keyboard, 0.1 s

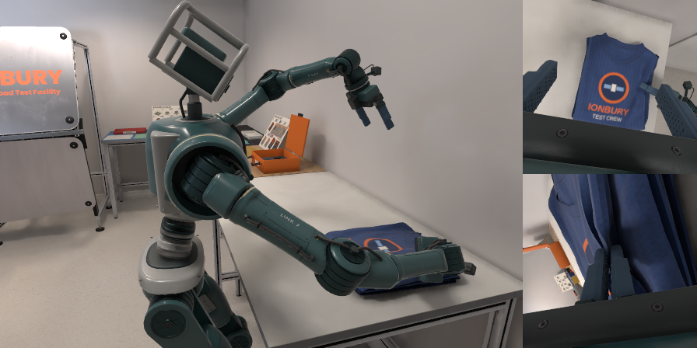R 436 507 847, 8 52 85, -6 86 -52, 5. L 354 141 1026, 52 85 9, 26 -6 -96, 110. Base. Camera 581, 0 28 96, 100 1 0

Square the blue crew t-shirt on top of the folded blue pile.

R> d1 r1 s2 i1
